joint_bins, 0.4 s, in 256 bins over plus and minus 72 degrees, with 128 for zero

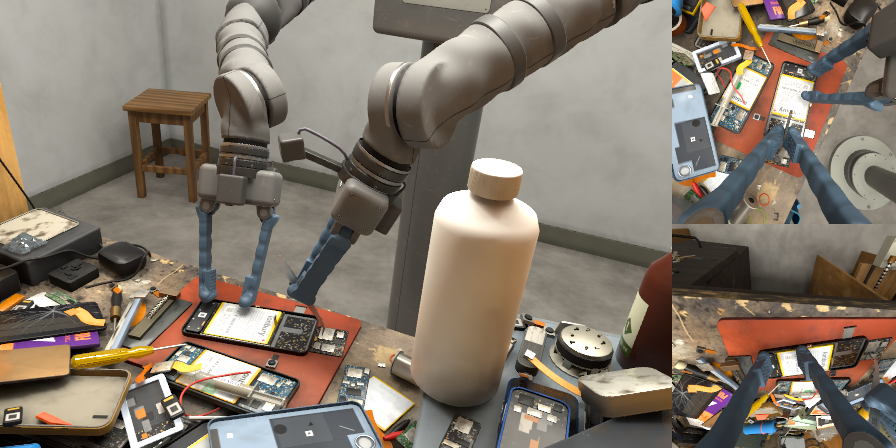R joints 66 4 -77 50 74 -70 44, 726 19 32, 39 17 -91, -41 91 0, 36. L joints 92 21 -125 59 -66 48 -53, 715 131 80, 22 -35 -91, -88 -47 -3, 1. Camera 1162 446 455, -75 -47 -47, -55 83 6

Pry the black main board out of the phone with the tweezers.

128 128 128 128 128 128 128 74 123 123 132 112 130 136 117 1
